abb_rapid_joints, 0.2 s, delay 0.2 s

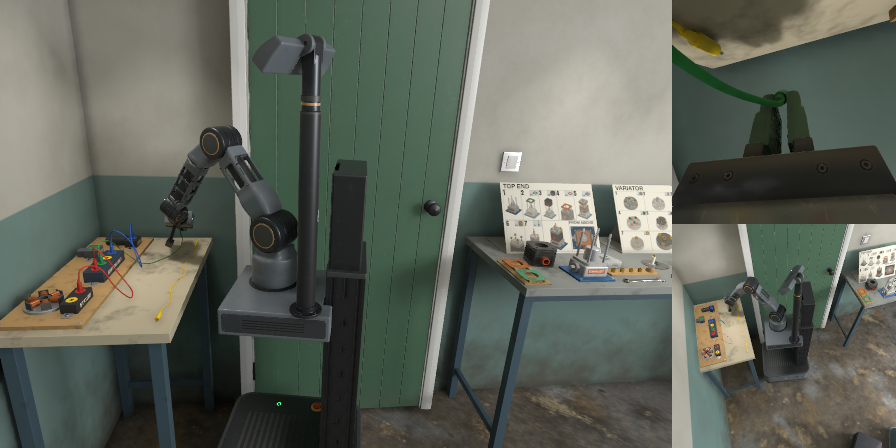R joints 24 32 112 -96 40 -40, 484 -320 80, 20 -78 -59, 98 19 8, 10. Torso joints 483. Base. Camera -180 1186 631, 4 -95 -32, -100 -6 5
MoveAbsJ [24.1,32.2,112.2,-96.2,39.6,-40.1], vmax, fine, tool0;
g_MoveTo 10.1;
Set_torso [483.0];
Set_base [0.0,0.0,0.0];

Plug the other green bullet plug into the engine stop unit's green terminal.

MoveAbsJ [22.5,28.6,101.9,-60.0,38.6,-62.4], vmax, fine, tool0;
g_MoveTo 0.0;
Set_base [0.1,0.0,0.0];
